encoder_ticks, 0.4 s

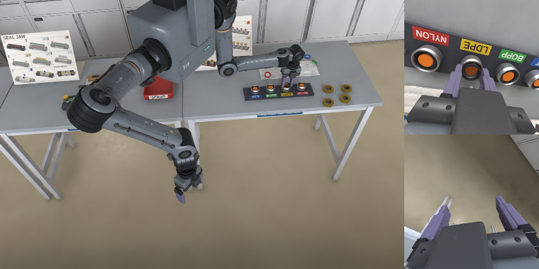R joints -40 122 7 130 -47 -3 142, 322 -382 234, 0 0 -100, 0 -100 0, 94. L joints -3 1 45 98 8 -101 -100, 275 532 58, -7 -3 -100, -72 -69 8, 38. Torso joints 604. Base. Camera 764 -785 1265, -42 48 -77, 80 60 -6
1592,3432,2131,3522,1516,2019,3664,94,2010,2061,2561,3159,2144,904,910,38,604,0,0,2048

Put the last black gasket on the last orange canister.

1592,3432,2131,3522,1516,2019,3664,94,2010,2061,2561,3159,2144,904,910,50,604,0,0,2048
